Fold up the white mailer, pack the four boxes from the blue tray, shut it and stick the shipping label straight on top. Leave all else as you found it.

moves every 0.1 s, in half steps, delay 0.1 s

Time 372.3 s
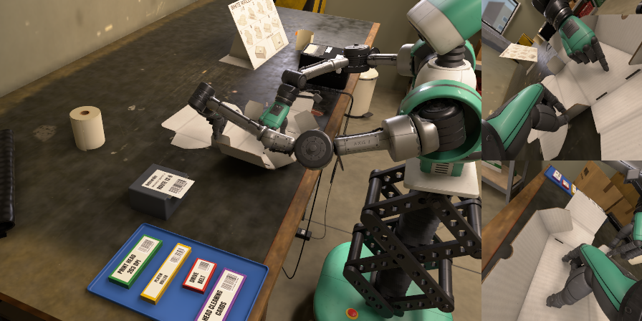C535 R538683533500600501439501421056t515497625i514592627m506545564r490543557l478542552e614634607 L492670524491599514454508412000t515462625i517447626m506456574r490460566l478461560e553637458

Lt503474487i505527486
Lt503473487i504528485m500500497r500500497l501499497
Lt503472487i504528485m500500497r500500497
L497502497m500500497l501500498
R502524504 L500502494m500500497r500500497l500500498
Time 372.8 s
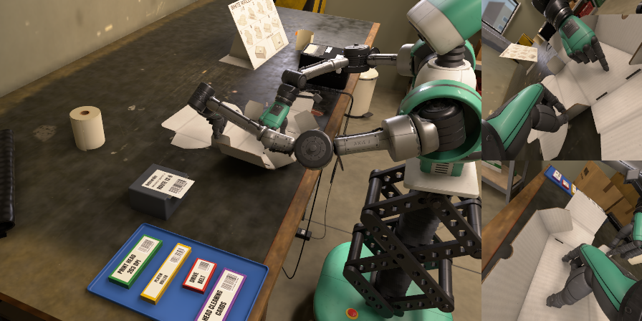C535 R538683533500600501439501421056t515497625i514592627m506545563r490543556l478542551e614634607 L492670524492599514454509412000t515461624i517449625m506456570r490460562l479460556e553637459

L505498494501500501500m500500497l500500498
L514492494m500500497r500499497l500500498
L522488493500500503500
Rt501508501 L526488491500500503500m500500497r500499497l500499498
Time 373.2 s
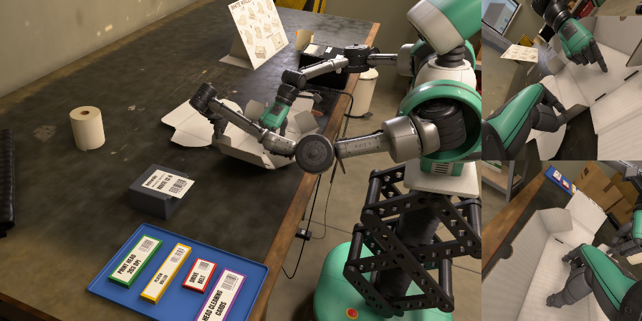C535 R538683533500600501439501421056t515497625i515592627m506545563r490543556l478542551e614634607 L494669523491598515454509412000t514461624i517449625m507456566r490459559l479460554e553639456

L533490490500500503500
L538490488501500501500
L540494485503500503500m500499499r500499499l500499499e517522454
L540500482
